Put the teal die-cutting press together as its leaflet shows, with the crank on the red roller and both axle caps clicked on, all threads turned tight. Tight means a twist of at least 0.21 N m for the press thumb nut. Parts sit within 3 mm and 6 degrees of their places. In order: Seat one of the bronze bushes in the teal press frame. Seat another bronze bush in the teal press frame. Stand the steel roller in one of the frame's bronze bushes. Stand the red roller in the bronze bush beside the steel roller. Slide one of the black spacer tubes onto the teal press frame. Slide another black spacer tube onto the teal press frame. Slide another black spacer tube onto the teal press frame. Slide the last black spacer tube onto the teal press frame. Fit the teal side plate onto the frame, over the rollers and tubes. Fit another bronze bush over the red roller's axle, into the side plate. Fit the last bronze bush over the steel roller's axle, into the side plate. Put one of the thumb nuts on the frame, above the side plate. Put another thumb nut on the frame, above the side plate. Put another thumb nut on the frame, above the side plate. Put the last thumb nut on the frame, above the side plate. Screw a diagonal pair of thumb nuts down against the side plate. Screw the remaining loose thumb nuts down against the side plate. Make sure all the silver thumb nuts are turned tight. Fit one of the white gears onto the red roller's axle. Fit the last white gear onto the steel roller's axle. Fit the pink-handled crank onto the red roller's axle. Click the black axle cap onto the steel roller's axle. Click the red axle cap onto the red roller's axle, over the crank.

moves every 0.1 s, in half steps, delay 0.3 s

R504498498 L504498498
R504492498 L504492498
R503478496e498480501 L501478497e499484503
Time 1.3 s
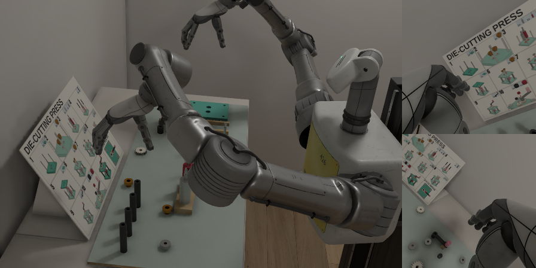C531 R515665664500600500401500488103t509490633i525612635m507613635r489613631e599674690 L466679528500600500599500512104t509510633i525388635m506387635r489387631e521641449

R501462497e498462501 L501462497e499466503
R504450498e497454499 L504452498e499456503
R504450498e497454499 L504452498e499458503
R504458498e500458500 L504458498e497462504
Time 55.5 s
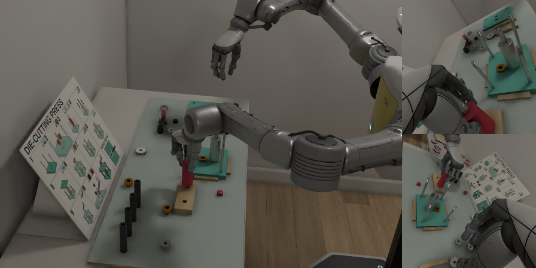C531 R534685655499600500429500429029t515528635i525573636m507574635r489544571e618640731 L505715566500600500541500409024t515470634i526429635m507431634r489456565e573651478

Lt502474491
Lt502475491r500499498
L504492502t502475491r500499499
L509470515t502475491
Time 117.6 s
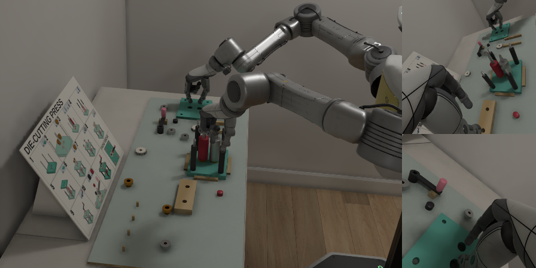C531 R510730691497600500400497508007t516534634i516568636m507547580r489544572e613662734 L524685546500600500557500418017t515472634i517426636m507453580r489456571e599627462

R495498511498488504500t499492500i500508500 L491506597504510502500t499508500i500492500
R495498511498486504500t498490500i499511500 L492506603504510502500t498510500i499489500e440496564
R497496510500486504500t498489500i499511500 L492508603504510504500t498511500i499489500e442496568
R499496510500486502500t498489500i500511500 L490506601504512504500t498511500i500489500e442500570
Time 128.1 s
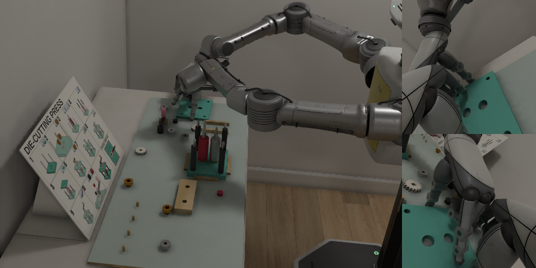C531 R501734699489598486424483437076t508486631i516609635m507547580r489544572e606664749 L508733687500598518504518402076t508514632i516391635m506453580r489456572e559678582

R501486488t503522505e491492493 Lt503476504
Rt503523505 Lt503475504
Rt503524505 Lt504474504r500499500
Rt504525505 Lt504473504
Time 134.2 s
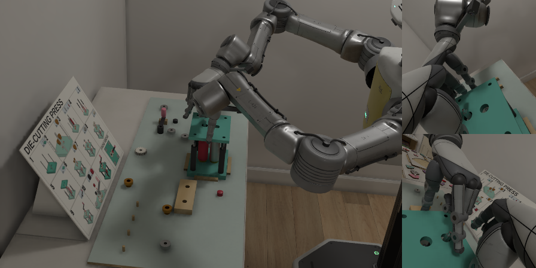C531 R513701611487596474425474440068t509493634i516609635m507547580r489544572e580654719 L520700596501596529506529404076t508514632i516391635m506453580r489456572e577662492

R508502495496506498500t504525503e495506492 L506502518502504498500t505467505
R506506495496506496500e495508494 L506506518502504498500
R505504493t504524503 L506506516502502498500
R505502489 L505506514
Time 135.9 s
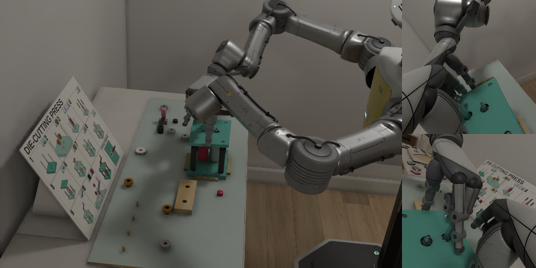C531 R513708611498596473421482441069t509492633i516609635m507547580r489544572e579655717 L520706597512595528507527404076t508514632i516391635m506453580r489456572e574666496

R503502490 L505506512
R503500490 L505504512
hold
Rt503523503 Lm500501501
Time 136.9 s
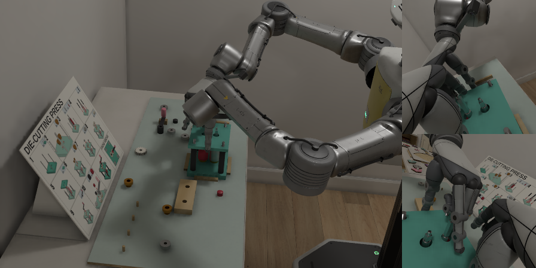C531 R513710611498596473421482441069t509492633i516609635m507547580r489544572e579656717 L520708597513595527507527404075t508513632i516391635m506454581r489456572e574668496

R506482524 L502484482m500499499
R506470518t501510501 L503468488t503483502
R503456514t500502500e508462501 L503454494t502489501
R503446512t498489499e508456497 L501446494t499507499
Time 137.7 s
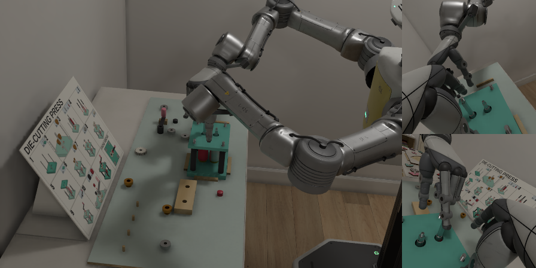C531 R514700617498596472420481443056t511506636i516609635m507547580r489544572e583648721 L519698591513595529507528404052t512490636i516391635m507453580r489456572e576662494

hold
Rt500499500
hold
L500498504
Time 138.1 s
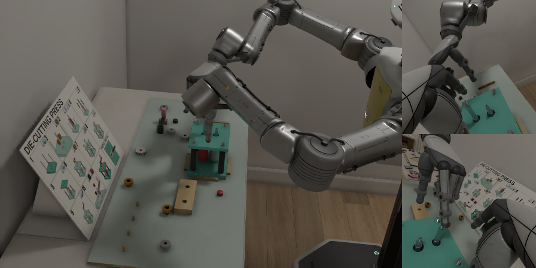C531 R513699618498596472420482443067t509494633i516609635m507547580r489544572e583647721 L519697591513595528507528404069t509506634i516391635m507453580r489456572e576662494

L499500506
L501500506
L502498504
hold
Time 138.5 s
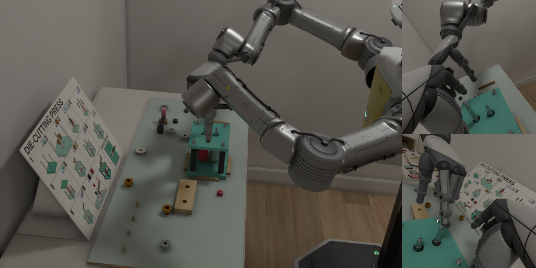C531 R514698617498596472420482443068t509493633i516609635m507547580r489544572e583647721 L519697591513595529507528404069t509507634i516391635m507453580r489456572e576662494

hold
R514490521506498499500 L506492479496492502500
R527480546510496501500 L508484457492484505500
R540470564514492501500 L512478439488478505500
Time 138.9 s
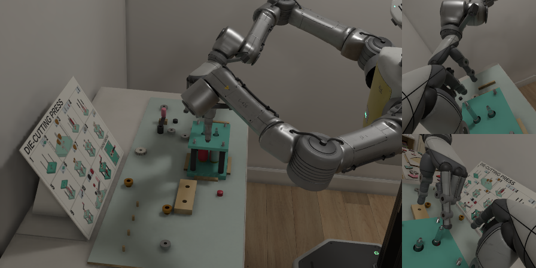C531 R514698617498596472420482443068t509493633i516609635m507547580r489544572e583647721 L519697591513595529507528404069t509507634i516391635m507453580r489456572e575662494

R546468578518490498500 L515476426484474506500
R546468584520490498500 L514476420482472504500e556456456
R546468584520490498500 L512476420482470504500e555456463
R548466586520490500500 L510476421482470502500e553464467
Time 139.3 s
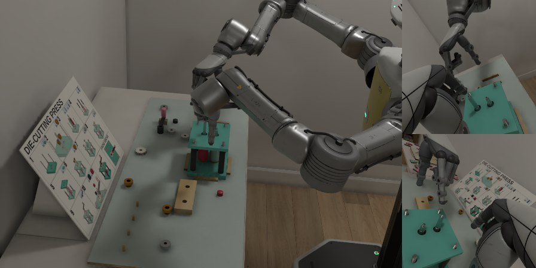C531 R520694630499598481423487437068t509493633i516609635m507547580r489544572e591640729 L520693579506597522521521404069t509507634i516391635m507453580r489456572e585656485

R546466582518492500500 L512476420482472502500e551470471
R539474567516492498500 L512476420482472502500e550476473
R529482549512494499500 L511478423484472500500e546478477
R515490527 L508480437486476499500
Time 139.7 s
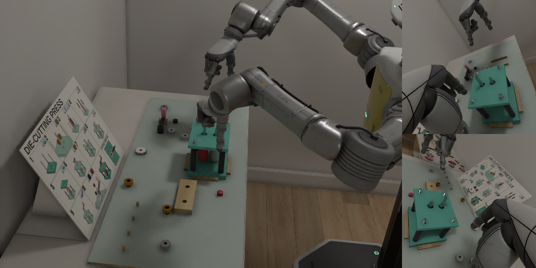C531 R530687649499600494427495432068t509493633i516609635m507547580r489544572e604633738 L522689561501599511541509409069t509507634i516391635m507453580r489456572e598648477

R505496510504500498500 L506486455490484499500
L504494478494492499500
hold
hold
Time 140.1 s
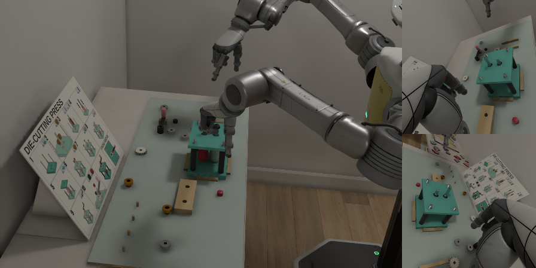C531 R534685655499600500429499430068t509493633i516609635m507547580r489544572e609631741 L524685547500600501556501417069t509507634i516391635m507453580r489456572e607644472

L502496502
hold
hold
hold
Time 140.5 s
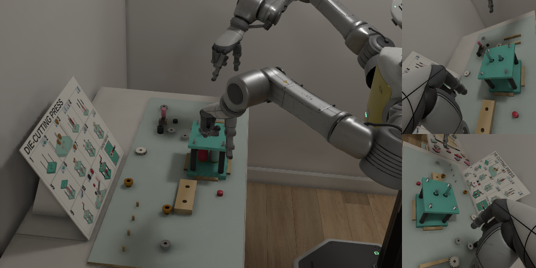C531 R534685655500600500429500430068t509493633i516609635m507547580r489544572e609631741 L524685546500600500557500418069t509507634i516391635m507453580r489456572e607644472

L500498502
hold
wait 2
B500504500
B500517500
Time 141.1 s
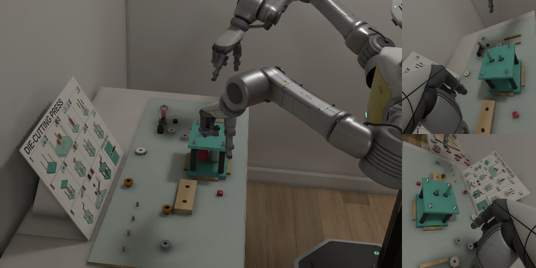C531 R534685655500600500429500430068t509493633i516609635m507547580r489544572e609631741 L524685546500600500557500418069t509507634i516391635m507453580r489456572e607644472

B500532500
B500541500
B499541500
B499532500
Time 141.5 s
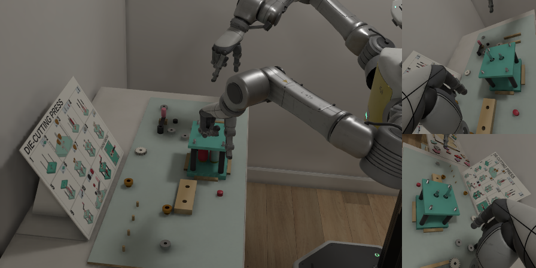C531 R533685650500600500429500430068t509493633i516609635m507547580r489544572e608631734 L523684541500600499557499418069t509507634i516391635m507453580r489456572e606644466

B500516500
hold
hold
hold
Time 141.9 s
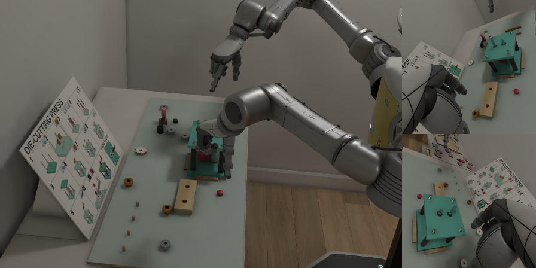C531 R532684634500600501429501430068t509493633i516609635m507547580r489544572e607631721 L522685524500600501557500418069t509507634i516391635m507453580r489456572e605644453

hold
hold
hold
hold
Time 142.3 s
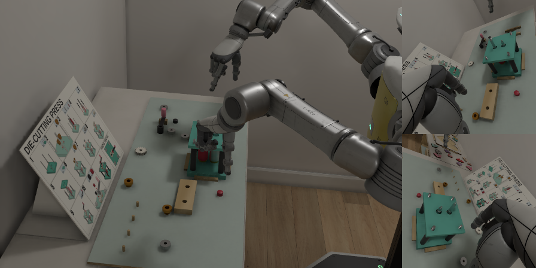C531 R532685636500600500429500430068t509493633i516609635m507547580r489544572e607631721 L522685526500600500557500418069t509507634i516391635m507453580r489456572e605644453

hold
hold
hold
Li501500500m500501504
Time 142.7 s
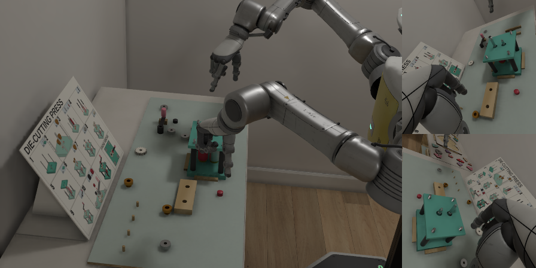C531 R532685636500600500429500430068t509493633i516609635m507547580r489544572e607631721 L522685526500600500557500418069t509507634i516391635m507453580r489456572e605644453

Lt500501500i504498500m499496522
Lt500503500i507497500m498480543
Lt500503499i507497499m499448547
Li506498500m501446531
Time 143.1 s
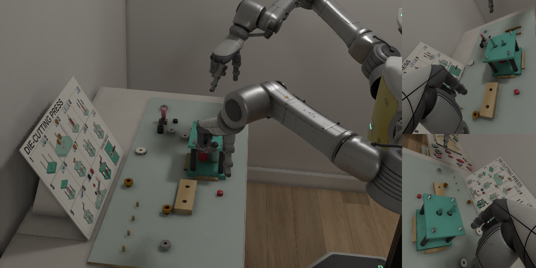C531 R532685636500600500429500430068t509493633i516609635m507547580r489544572e607631721 L522685526500600500557500418069t509507634i517391635m507453587r489456572e605644453

Lm502459511
Lm502479501
Lt500501500
Lm500496500
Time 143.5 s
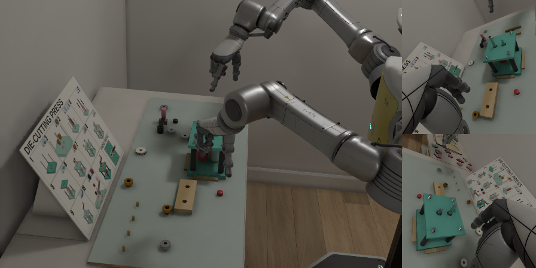C531 R532685636500600500429500430068t509493633i516609635m507547580r489544572e607631721 L522685526500600500557500418101t509509633i526389635m506397636r489456572e605644453

L498504504t501495501i500504501m500504500
L485522509t501491501i500508501m500509500
L469542515t502489500i500510500m500511500
L456560522t502490500i500510500m500511500
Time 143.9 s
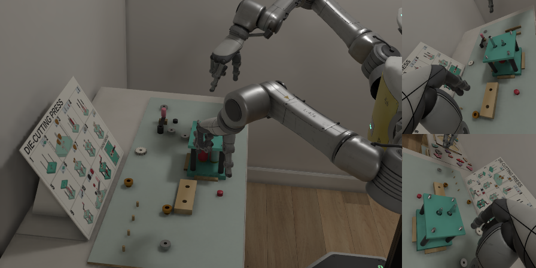C531 R532685636500600500429500430068t509493633i516609635m507547580r489544572e607631721 L522685526500600500557500418104t509509633i526389635m507389635r489456572e605644453

L450570527t502490500i500510500m500511500
L448572527t502490500i500510500m500511500
L446570527t502490500i500510500m500511500
L448572525t502489500i500510500m500510500e445536535
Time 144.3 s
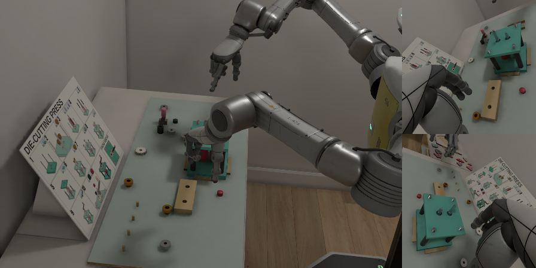C531 R532685636500600500429500430068t509493633i516609635m507547580r489544572e607631721 L513697530501600500557499418077t511495634i526402636m507403635r489456572e596649457

L448574527t502490500i500510500m500511500e447538537
L446572527t502491500i500510500m500505500e450542539
L450568525t500498500i500505500m500505500e455540538
L462552520t500498500i500504500m500503500e463534534
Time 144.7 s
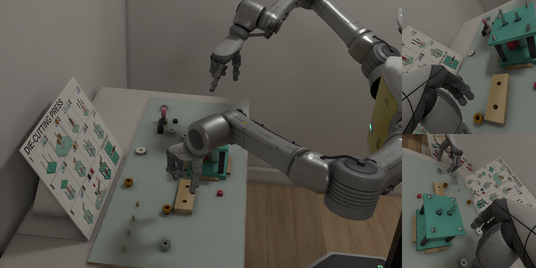C531 R532685636500600500429500430068t509493633i516609635m507547580r489544572e607631721 L501713536501600500557499418050t513482634i526415636m507417635r489456572e585657463

L477534512t500501500m500501500
L490514505t500492499i499506499m500504499r500500498
Lt500499500i500501500m500501500r500501500
Lt500497500i500501500m500502500
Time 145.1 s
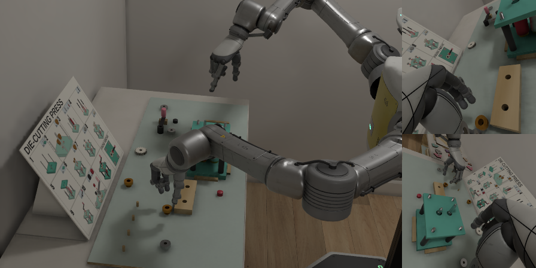C531 R532685636500600500429500430068t509493633i516609635m507547580r489544572e607631721 L492725540501600500557499418041t514479634i526422636m507422635r489456572e578664470

Lt500502500i500497500m500499500r500500501
L500506502t500501500m500499500
L500530500500500502500
L500546498
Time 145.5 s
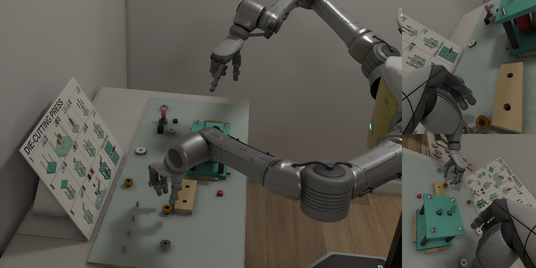C531 R532685636500600500429500430068t509493633i516609635m507547580r489544572e607631721 L492725540500600500557500418036t514475634i526424636m507423635r489457572e577664470

L502542498
L502528500t500498500i500502500m500502500
L504514502t501495500i500506500m500506500
Lt501492500i500509500m500509500
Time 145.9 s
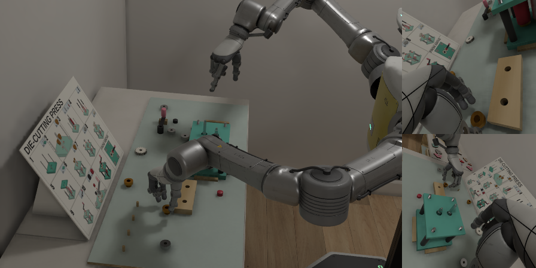C531 R532685636500600500429500430068t509493633i516609635m507547580r489544572e607631721 L491733540500600500557500418038t514476634i525422635m507422635r489457572e577668470

L502498500t502490501i500511500m500511500
Lt501492501i500505500m500505500
Lt500501500i500501500m500500499
L502498500t500497498i500502499m500501499r500500499
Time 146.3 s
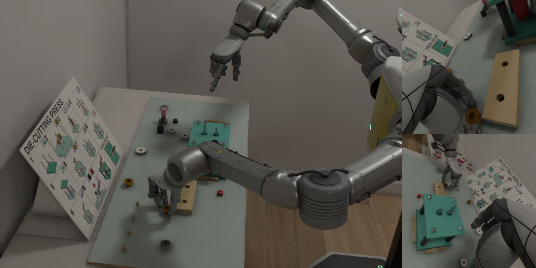C531 R532685636500600500429500430068t509493633i516609635m507547580r489544572e607631721 L491735540500600500557500418023t515469634i525431636m507431635r489457572e577669470

L502494500t500492497i499504498m500504498r500500497
L502486500t501489497i499505499
L502478502t501490498i499505499r500500497
L502472502t501490498i499506499m499505499r500500497
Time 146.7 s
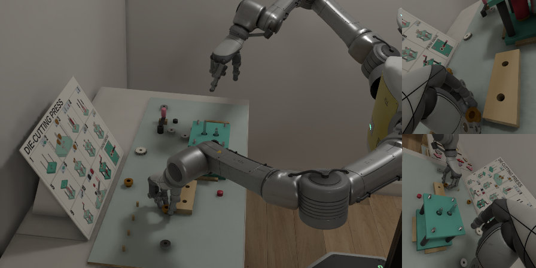C531 R532685636500600500429500430068t509493633i516609635m507547580r489544572e607631721 L491735540500600500557500418021t515469634i526432635m507432635r489457570e577669470

L502468502t501490497i499507498r500500497
L502472502t501490497r500500497
L502484500t500490497m500505498r500499497
L502494500t500490497r500499497
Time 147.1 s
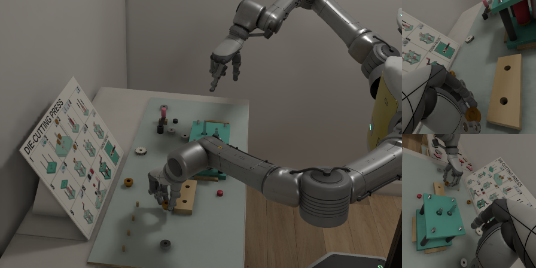C531 R532685636500600500429500430068t509493633i516609635m507547580r489544572e607631721 L491730540499600500557500418020t516468634i525432636m506433635r489456566e577667470

Lt500490497r500499497
Lt500489497r500499497
L507492509t500489497
L515476531t500489497r500499499e491486511
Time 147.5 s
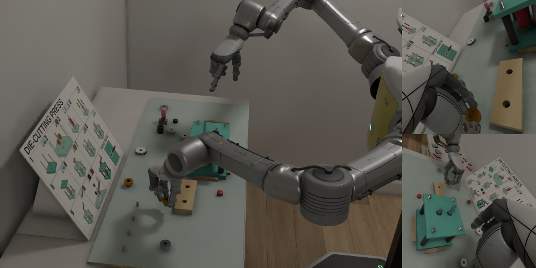C531 R532685636500600500429500430068t509493633i516609635m507547580r489544572e607631721 L491728540500600500557500418020t516468634i526432635m506433635r489455563e577666470

L523460554t500490497r500499499e491478513
L531450571t500490497e488478517
L536446579502500500500t500490497e484476522
L536444581t500489498
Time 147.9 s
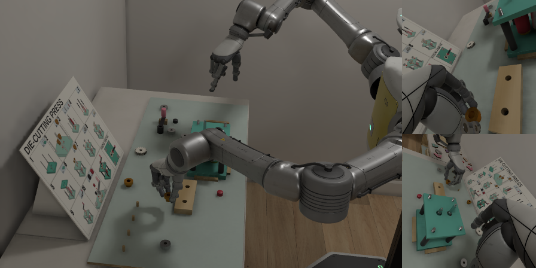C531 R532685636500600500429500430068t509493633i516609635m507547580r489544572e607631721 L494724546499600500557500418020t516468634i526432635m506433635r489454560e577664471

L534444581502502502500t500489498
L536444581t500489498
L536442581t500489497
L536444581502500500500t500489497m500504499
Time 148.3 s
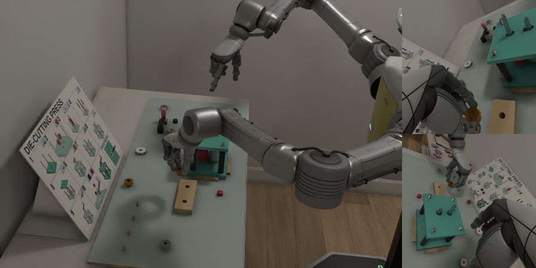C531 R532685636500600500429500430068t509493633i516609635m507547580r489544572e607631721 L501713563499600501557501418020t515468634i526432635m506433635r489454560e574658475

L536446581t500489497e476474542
L536448581502500500500t500490497e476470546
L536448583t500490497
L536450583t500490497
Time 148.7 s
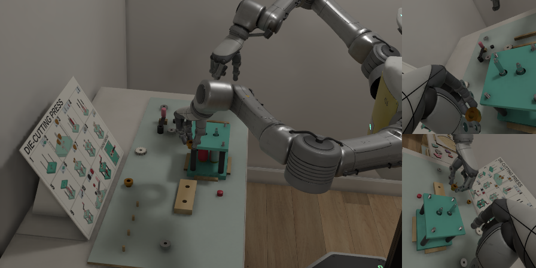C531 R532685636500600500429500430068t509493633i516609635m507547580r489544572e607631721 L508701580499600502557502418020t516468634i526432635m507433635r489454560e569653483

L533462575t500490497
L525486552502500502500t500490497
L515504527t500490497
L507506509t499490497
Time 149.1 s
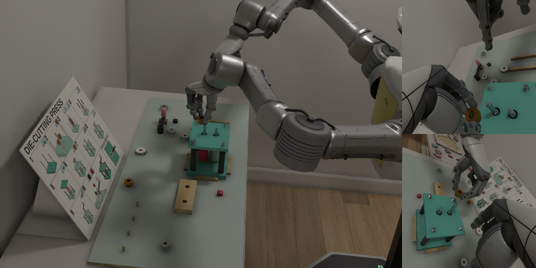C531 R532685636500600500429500430068t509493633i516609635m507547580r489544572e607631721 L515692598499600502557502418020t516468634i526432635m507433635r489454560e564647493

Lt499490497
Lt499490497
Lt499490497
Lt499490497
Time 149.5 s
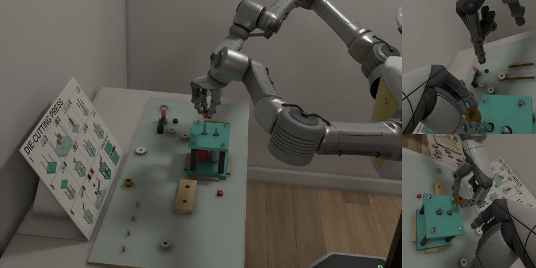C531 R532685636500600500429500430068t509493633i516609635m507547580r489544572e607631721 L517692601498600503557503418020t516468634i526432635m507433635r489454560e563648496

Lt499490498
L502498496t499490498
Lt499490498
Lt499489497m500504498
Lt499489497
Lt499489497
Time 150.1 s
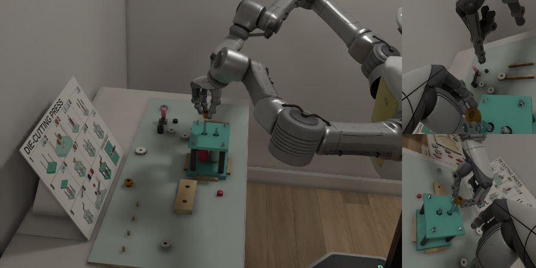C531 R532685636500600500429500430068t509493633i516609635m507547580r489544572e607631721 L517692601498600503557504418020t515468634i526432635m507433635r489454560e563648495

Lt499490497
L502502500500500502500t499490497
L500506500500500504500t499490497
L500510500500500504500t499490497
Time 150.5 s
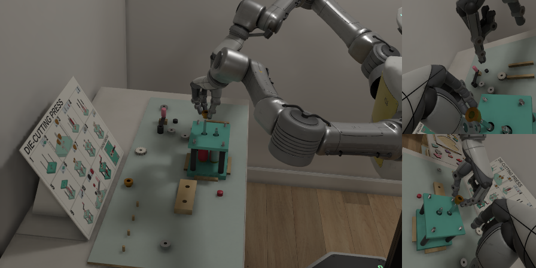C531 R532685636500600500429500430068t509493633i516609635m507547580r489544572e607631721 L517692601498600503557504418020t515468634i526432635m507433635r489454560e563648495

L500508500t499490497
L502510500t499490497
L502514498t499490497
L502514498t499490498
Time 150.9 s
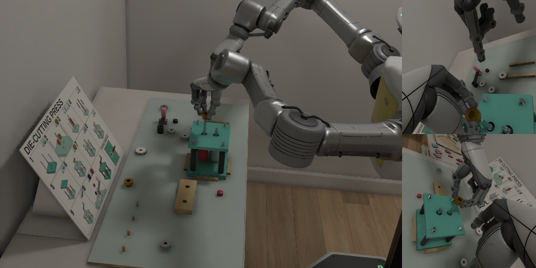C531 R532685636500600500429500430068t509493633i516609635m507547580r489544572e607631721 L516694601496600503557505418020t516468634i526432635m507433635r489454560e563650495

L502512500t499490498
Lt499490498
Lt499489497
L502498498t499489497
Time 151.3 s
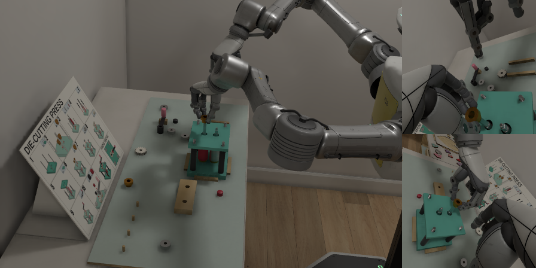C531 R532685636500600500429500430068t509493633i516609635m507547580r489544572e607631721 L516697601496600503557505418020t515468634i526432635m507433635r489454560e563651495

Lt499489497
L502500498t499489497
L502528500t498489497e496514502
L504562500t498489497e494532501
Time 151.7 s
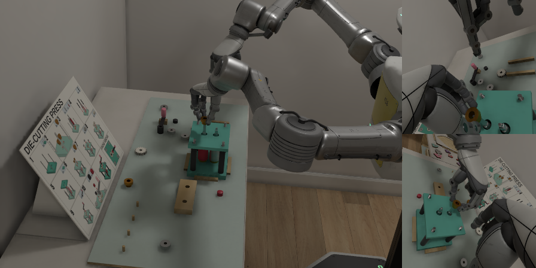C531 R532685636500600500429500430068t509493633i516609635m507547580r489544572e607631721 L516698601496600503557505418020t515468634i526432635m507433635r489454560e563652495

L504560500t498489497
L502532498t498489497
L502508498t498489497
Lt498490497
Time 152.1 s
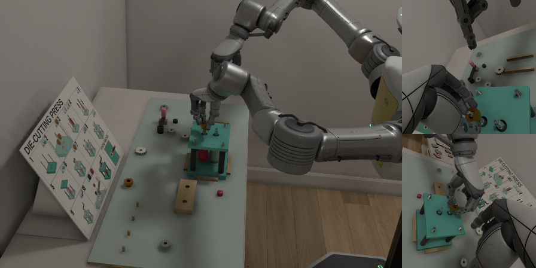C531 R532685636500600500429500430068t509493633i516609635m507547580r489544572e607631721 L516706601496600503557505418020t515468634i526432635m507433635r489454560e562656495

Lt498490497
Lt498490497
Lt498491498i499505499m500503499
Lt499496499i500502499m500501499
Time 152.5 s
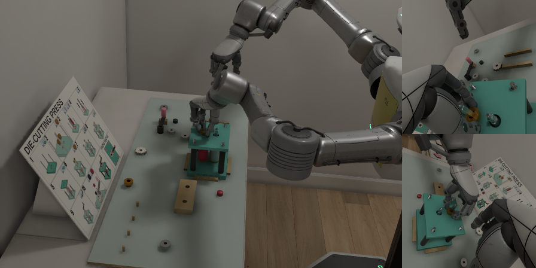C531 R532685636500600500429500430068t509493633i516609635m507547580r489544572e607631721 L516708601496600503557505418019t516468634i526432635m507433635r489454560e562657495

Lt500501500i500500499m500499500
Li500499500
Lt500501500
Lt500502500i500499500m500499500
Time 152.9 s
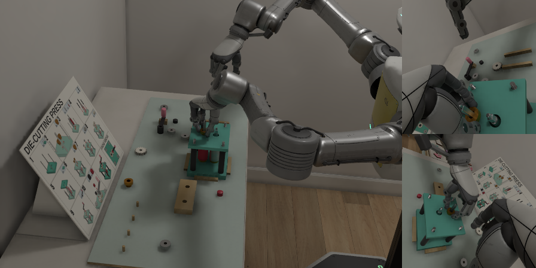C531 R532685636500600500429500430068t509493633i516609635m507547580r489544572e607631721 L516708601496600503557505418020t516468634i526431635m507432635r489454560e562657495

Lt499503500i500498500m500498500
Lt499504501m500497500
Lt499504501m500498500
Lt499504501
